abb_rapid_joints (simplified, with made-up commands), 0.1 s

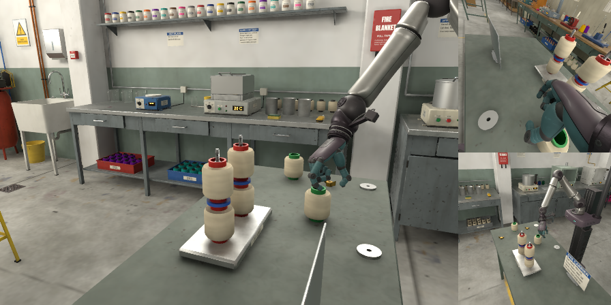R joints 31 46 32 110 44 26 -87, 478 103 133, -25 24 -94, 71 70 -1, 35, tips 15 12 111, 15 82 112, 6 43 75, -10 41 66, -21 40 60. Torso joints 810. Base. Camera 399 922 456, 40 -88 -28, -91 -41 -1
MoveAbsJ [31.1,46.0,31.8,110.4,44.4,26.1,-87.1], v10, fine, tool0;
g_MoveTo 35.4;
Set_thumb [15.4,12.2,111.3];
Set_index [15.1,81.8,112.1];
Set_middle [6.0,43.4,74.7];
Set_ring [-9.7,40.5,65.9];
Set_little [-21.0,39.5,59.5];
Set_torso [810.2];
Set_base [0.0,0.0,0.0];

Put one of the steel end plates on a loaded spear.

MoveAbsJ [29.8,51.2,34.2,113.6,40.5,20.5,-95.8], v300, fine, tool0;
Set_thumb [15.4,12.1,111.2];
Set_index [15.1,81.9,112.1];
Set_middle [6.0,43.5,74.9];
Set_ring [-9.7,40.6,65.4];
Set_little [-21.7,39.6,58.9];
